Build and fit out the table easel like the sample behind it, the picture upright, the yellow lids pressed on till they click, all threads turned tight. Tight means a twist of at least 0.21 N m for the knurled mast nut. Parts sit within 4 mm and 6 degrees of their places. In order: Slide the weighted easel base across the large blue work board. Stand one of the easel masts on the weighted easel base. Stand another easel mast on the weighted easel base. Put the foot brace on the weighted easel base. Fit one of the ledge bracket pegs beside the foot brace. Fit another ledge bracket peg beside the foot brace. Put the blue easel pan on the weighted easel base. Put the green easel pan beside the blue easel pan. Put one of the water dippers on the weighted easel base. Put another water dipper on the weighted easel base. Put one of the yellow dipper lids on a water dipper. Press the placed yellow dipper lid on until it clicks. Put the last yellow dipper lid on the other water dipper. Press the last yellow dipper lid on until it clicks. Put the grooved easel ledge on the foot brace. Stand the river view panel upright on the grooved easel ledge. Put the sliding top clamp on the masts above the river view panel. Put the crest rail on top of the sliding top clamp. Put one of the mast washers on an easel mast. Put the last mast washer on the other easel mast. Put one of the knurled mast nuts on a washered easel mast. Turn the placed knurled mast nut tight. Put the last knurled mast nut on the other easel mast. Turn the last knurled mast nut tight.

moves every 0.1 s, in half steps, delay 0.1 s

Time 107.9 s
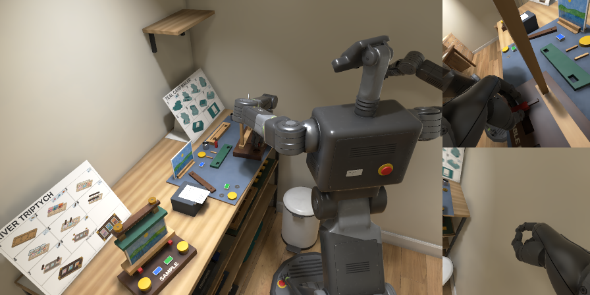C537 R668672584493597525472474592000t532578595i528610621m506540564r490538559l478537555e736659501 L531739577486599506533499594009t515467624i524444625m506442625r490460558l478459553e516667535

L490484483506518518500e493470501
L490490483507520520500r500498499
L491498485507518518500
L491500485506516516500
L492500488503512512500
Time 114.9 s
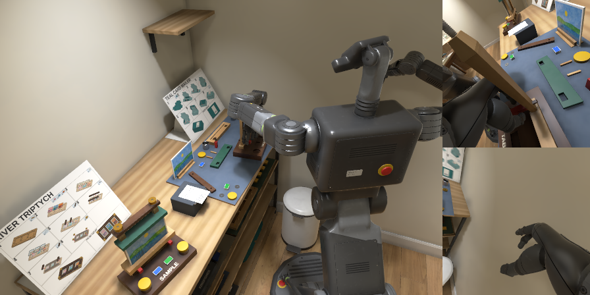C537 R668672584493597525472474592075t521506627i524605625m506588626r490539564l479538557e736659501 L520735578487599503528501596024t515473624i524434625m506434625r490459566l478460559e511661534

Rt496488497m500511499
Rl500501501
Rt500503501i500499500m500499500 L501498498
R496496494t500511501i500494500m500492500 L506482496503496499500
R493496491i500489500m500488500 L515460491504488500500e487474495
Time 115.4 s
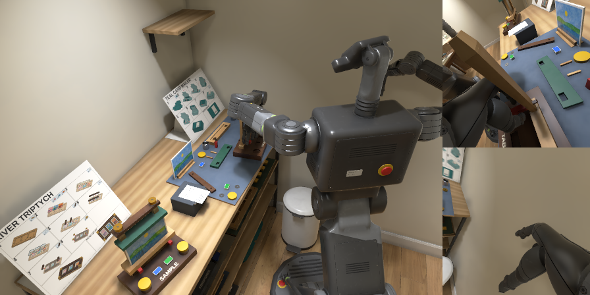C537 R668672584493597525472474592096t515490624i524602626m506605625r490540566l478539559e736659501 L520734578487599503528501596024t515473624i524434625m506434625r490459566l478460559e511661534

R493494491t500512500m500488500 L515448489510474498500e476470490
R495496491t500511500i500490500m500488500 L514450488512460497500e470470483
Rt500513500i500488500m500488500 L509460489515450495500
Rt500514500i500488500m500488500 L509466489518444494500
R498498499t500512500i500489500m500488500 L507472490518444494500
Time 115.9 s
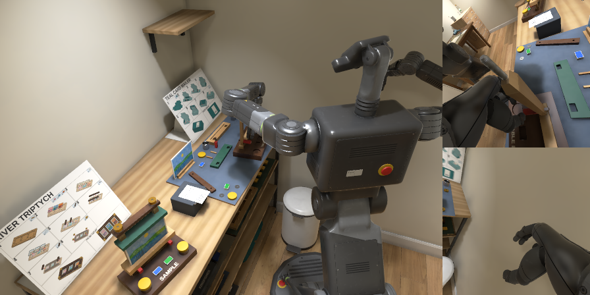C537 R667672582493597525472474592059t515510624i523584626m506585625r490540566l478539559e736658501 L524724576487599509498491600024t515473624i524434625m506434625r490459566l478460559e505655531

Rt500510500i500488500m500488500 L506472492519444495500
Rt500509500i500488500m500488500 L506474492519444495500
Rt500507500i500494500m500495500 L505476489519444495500e454488461
Rt500503500i500496500m500496500 L505478489518444494500e456488460
Rt500499500m500499500 L504476491516444494500e462488462
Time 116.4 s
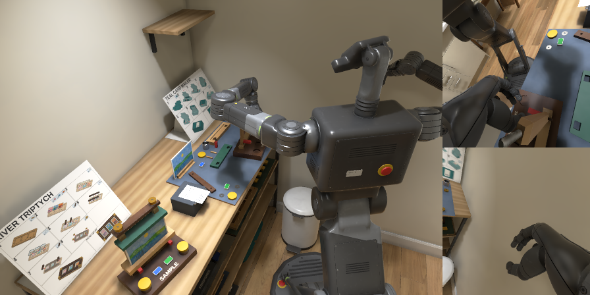C537 R667672582493597525472474592029t515525625i524569626m506570625r490540566l478539559e736659501 L525717575484597518451476584024t515473624i524434625m506434625r490459566l478460559e494653522

Rt500506499i500495499m500495499r500500499l501500499 L503474493516444494500
Rt500501500i500499500m501500500r500501500l501500500 L502474494516442494500
Rt500501500i500501500m501500500r500500501 L501476492514444493500
Rr500500501 L502468494513444490500
L500466494511444489500
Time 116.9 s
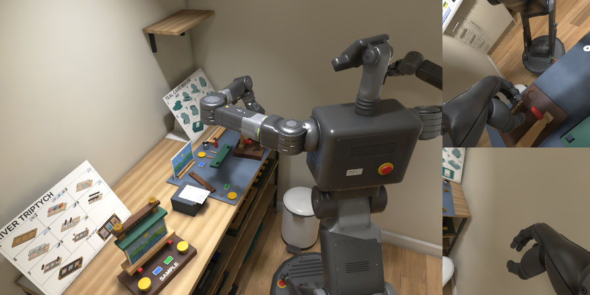C537 R667672582493597525472474593025t515526624i524566625m507568625r490540566l479539559e736658501 L526711573480596522417472548024t515473624i524434625m506434625r490459566l478460559e484651511

Re499500502 L500466494511442489500e471488455
L500466494510442487500e472488453
Re498506504 L500464496511444485500e472490453
R501496498500502500500 L497460497511444485500
L495462496509444484500
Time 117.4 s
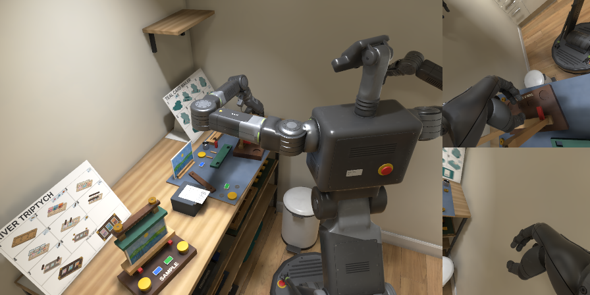C537 R667672582493597525472474592026t515526624i524567625m507568625r490540566l479539559e736658501 L526703573480596520402480499024t515473624i524434625m506434625r490459566l478460559e477648500

L497460497510444482500
L497460497510444482500
L495458496508446482500
L495456496509446480500
L495456496509444478500
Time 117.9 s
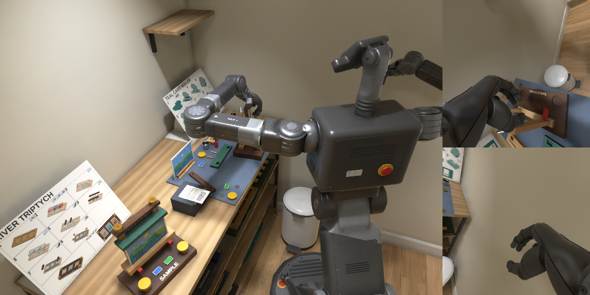C537 R667672582493597525473474593026t515526624i524567625m507568625r490540566l479539559e736659501 L525693572485597519412496453024t515473624i524434625m506434625r490459566l478460559e472648489

L495458496509446478500
L494456498507446477500
L493456497507446477500
L493454497507446477500
L494454498507446477500e497490477
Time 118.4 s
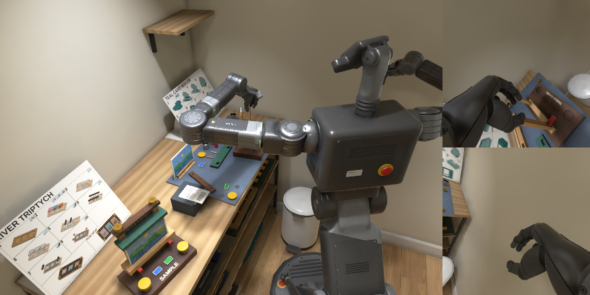C537 R667672582493597525473474593026t515526624i524567625m507568625r490540566l479539559e736659501 L524682571495598521444515418024t515473624i524434625m506434625r490459566l478460559e469648479

L494458498505450478500
L497464497504456480500
L497470497504464484500
L496476498505472489500
L496484498503482493500
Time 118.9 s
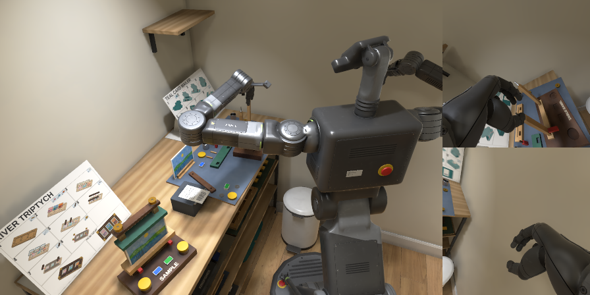C537 R667672582493597525473474593026t515526624i524567625m507568625r490540566l479539559e736659501 L523673571503597525481525405024t515473624i524434625m506434625r490459566l478460559e468646475

hold
L500498500
hold
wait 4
R503498499 L502500501
hold
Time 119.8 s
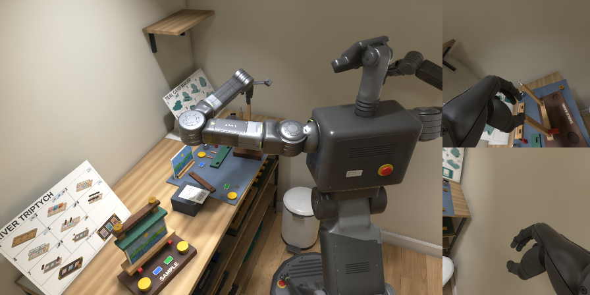C537 R667672582493597525473474593026t515526624i524567625m507568625r490540566l479539559e736659501 L523672571503596526487526404024t515473624i524434625m506434625r490459566l478460559e468646475

R502500501
hold
hold
B500500501
B499503508
B499509520
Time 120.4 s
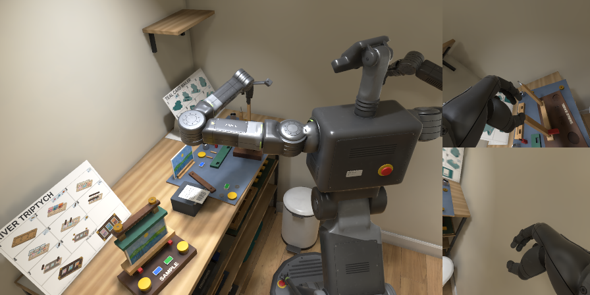C537 R668672582493597525473474593026t515526624i524567625m507568625r490540566l479539559e736659501 L523672571503596526487526404024t515473624i524434625m506434625r490459566l478460559e468646475

B498515533
B498520544
B497525555
B496529563
B496532569
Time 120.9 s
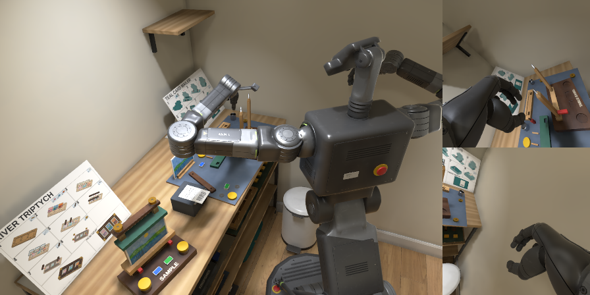C537 R643672588489597524461474588026t515526624i524567625m507568625r490540566l479539559e721659517 L501672557500596526500526404024t515473624i524434625m506434625r490459566l478460559e460646455

B495534575
B495535578
B494535577
B495535577
B495533573
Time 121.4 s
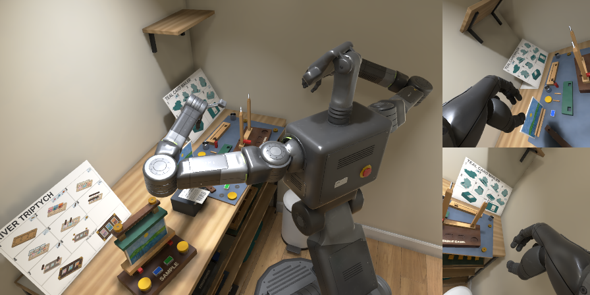C537 R590672588484597520438474574026t515526624i524567625m507568625r490540566l479539559e685659541 L462672521493596525526526407024t515473624i524434625m506434625r490459566l478460559e450646411

B496529565
B496526558
R506498501 B497521548
B498516537
B499511525
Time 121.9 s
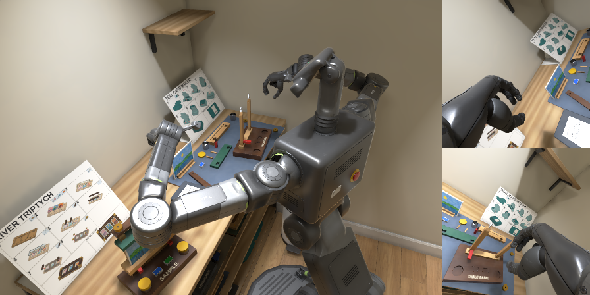C537 R547672577480597516423474558026t515526624i524567625m507568625r490540566l479539559e650659553 L438672481487596523547527416024t515473624i524434625m506434625r490459566l478460559e452646372

B500506512
hold
hold
hold
hold
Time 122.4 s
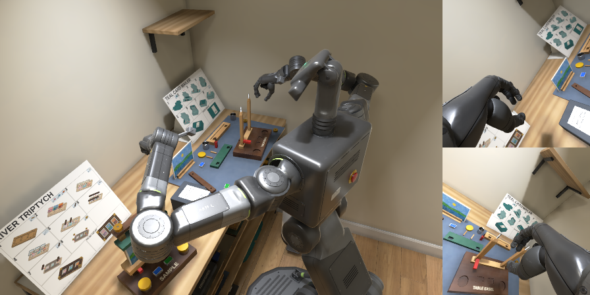C537 R539672574479597515420474555026t515526624i524567625m507568625r490540566l479539559e643659555 L434672473486596522551526418024t515473624i524434625m506434625r490459566l478460559e453646365

hold
hold
E488499
E462497
E428494
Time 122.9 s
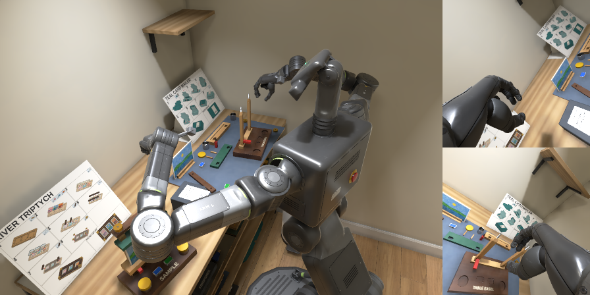C537 R539672574479597515420474554026t515526624i524567625m507568625r490540566l479539559e643659555 L434672473486596522551526418024t515473624i524434625m506434625r490459566l478460559e453646365

E398491
E380489
E379489
E397490
E430493
